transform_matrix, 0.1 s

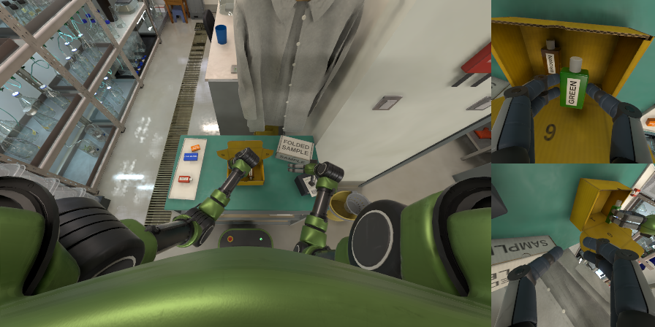R 477 -254 170, 40 65 -65, -34 76 55, 30, tips 0 -24 146, 12 23 147, -12 23 147. L 501 30 104, 25 -12 -96, 1 99 -12, 35, tips 0 27 145, 12 -26 146, -12 -26 146. Base. Head 0 63. Camera 95 0 967, 45 0 -89, 0 -100 0
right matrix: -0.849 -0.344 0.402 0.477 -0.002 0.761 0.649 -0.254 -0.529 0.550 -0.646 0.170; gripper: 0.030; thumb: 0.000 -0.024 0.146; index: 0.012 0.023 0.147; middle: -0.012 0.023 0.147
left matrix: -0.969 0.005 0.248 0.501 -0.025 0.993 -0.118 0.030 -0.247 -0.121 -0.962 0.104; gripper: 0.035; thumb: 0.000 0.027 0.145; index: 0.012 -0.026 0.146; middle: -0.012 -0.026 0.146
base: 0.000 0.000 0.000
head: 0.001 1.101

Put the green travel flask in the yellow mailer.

right matrix: -0.849 -0.344 0.401 0.478 -0.001 0.761 0.649 -0.254 -0.528 0.551 -0.646 0.170; thumb: 0.000 -0.024 0.145
left matrix: -0.990 -0.016 0.137 0.501 -0.030 0.995 -0.099 0.031 -0.135 -0.102 -0.986 0.057; gripper: 0.020; thumb: 0.000 0.015 0.141; index: 0.012 -0.016 0.144; middle: -0.012 -0.017 0.144
head: 0.002 1.101
